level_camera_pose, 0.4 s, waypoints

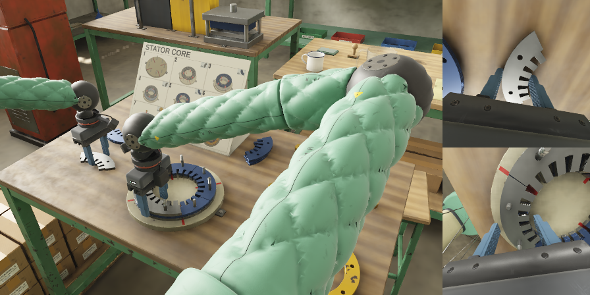R -186 631 701, 0 100 1, 50 0 87, 64. L -404 662 956, 0 100 0, -54 0 -84, 49. Base. Camera 677, -2 56 83, 100 3 0
R453658425500600501550500587064 L399665489500600500446500416049 B500500500

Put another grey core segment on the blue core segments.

R453655426500600500550500587066 L399664489500600500446500416039
